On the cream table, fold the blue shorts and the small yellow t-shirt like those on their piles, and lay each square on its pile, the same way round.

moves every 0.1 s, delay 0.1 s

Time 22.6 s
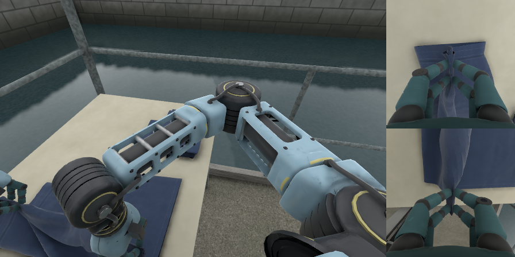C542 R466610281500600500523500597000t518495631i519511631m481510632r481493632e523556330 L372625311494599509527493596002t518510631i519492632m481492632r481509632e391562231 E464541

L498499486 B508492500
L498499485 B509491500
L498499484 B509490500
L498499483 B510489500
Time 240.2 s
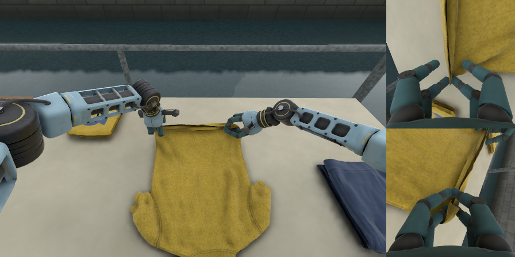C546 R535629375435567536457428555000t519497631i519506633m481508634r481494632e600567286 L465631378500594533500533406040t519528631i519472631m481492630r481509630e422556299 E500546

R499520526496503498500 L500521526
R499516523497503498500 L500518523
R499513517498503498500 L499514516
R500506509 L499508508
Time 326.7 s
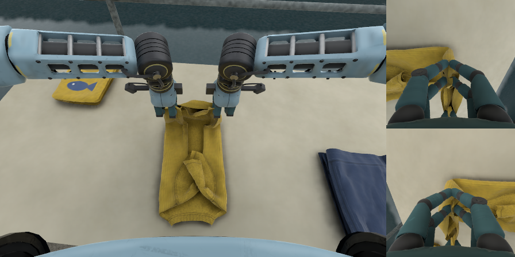C558 R521609338500597524500524403000t519497631i519507632m481512630r481496632e590537296 L481609338500597524500476597000t519505632i519489633m481487630r481505631e411539296 E500557

B434500500
B434500500
B439500500
B446500500
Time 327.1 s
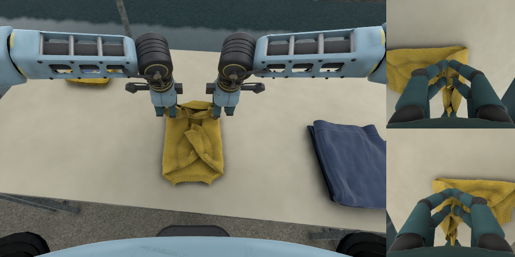C558 R521609339500597524500524403000t519497631i519507632m481512630r481496632e589537300 L481609339500597524500476597000t519505632i519489633m481487630r481505631e411540300 E500557

B456500500
B468500500
B482500500
hold
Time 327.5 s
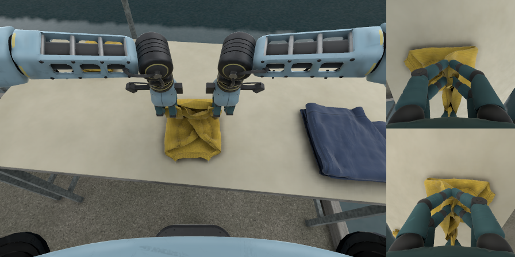C558 R521609340500597525500525403000t519497631i519507632m481512630r481496632e589538299 L481609340500597524500476597000t519505632i519489633m481487630r481505631e412540299 E500557

hold
hold
hold
hold
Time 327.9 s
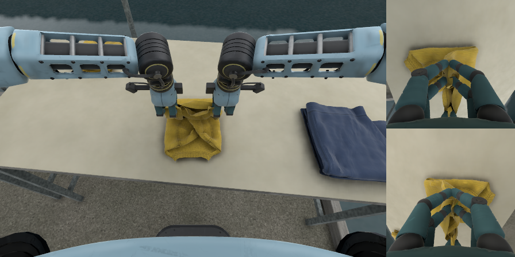C558 R521609339500597524500524403000t519497631i519507632m481512630r481496632e589538296 L481610339500597524500476597000t519505632i519489633m481487630r481505631e412540296 E500557

hold
hold
hold
hold
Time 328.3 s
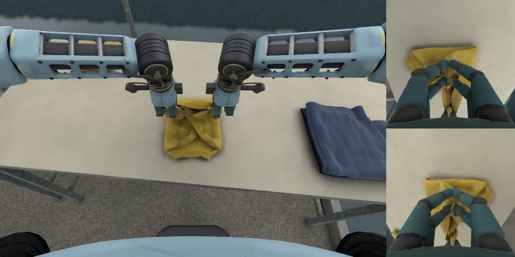C558 R521609339500597524500524403000t519497631i519507632m481512630r481496632e589537297 L481609339500597524500476597000t519505632i519489633m481487630r481505631e411540297 E500557

hold
hold
hold
hold
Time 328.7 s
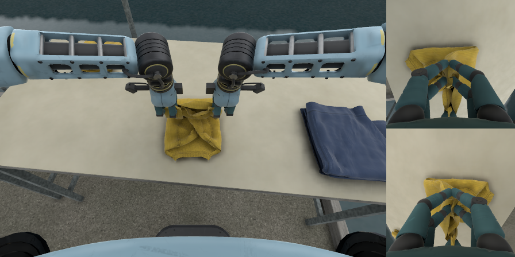C558 R521609339500597524500524403000t519497631i519507632m481512630r481496632e589537297 L481609339500597524500476597000t519505632i519489633m481487630r481505631e411540297 E500557

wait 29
R500500498 L500500498
R500504494502500500500 L500504494502500500500
R499510488504500500500 L499509488504500500500
R499518481507500500500 L499518481507500500500
R499525475509500500500 L499524476509500500500
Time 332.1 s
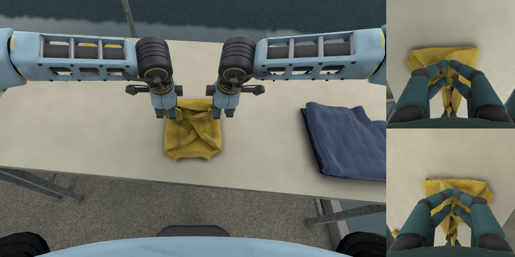C558 R521611337500596527500527404000t519497631i519507632m481512630r481496632e590538296 L481611337500596527500473596000t519505632i519489633m481487630r481505631e410540296 E500557

R499530473510500500500 L499530473510500500500
R499532473510500500500 L499532473510500500500
R499533476510500500500 L499534475510500500500
R499534478509499500500 L500534478510500500500
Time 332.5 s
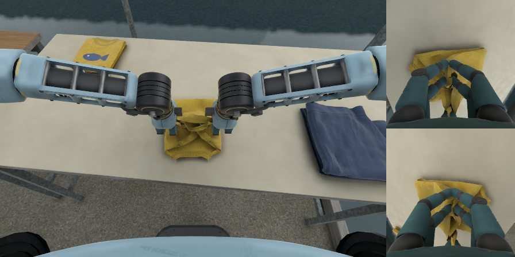C558 R520620330500593536500536407000t519497631i519507632m481512630r481496632e591541297 L480620330500593536500464593000t519505632i519489633m481487630r481505631e409543296 E500557

R500530482508499500500 L500530482508500500500
R500524486506500500500e494514504 L500524486506500500500e506512504
R500514491504500500500e495507503 L500514491504500500500e503508502
Le502504501
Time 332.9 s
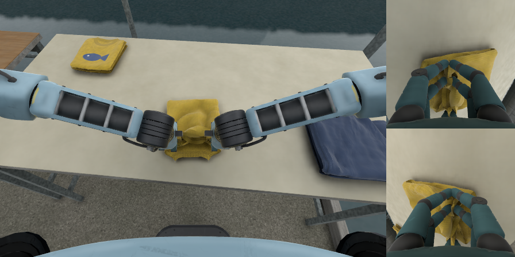C558 R520630324500589545501545411000t519497631i519507632m481512630r481495632e589547298 L480630324500589545500455589000t519505632i519489633m481487630r481505631e411550297 E500557

hold
hold
hold
hold
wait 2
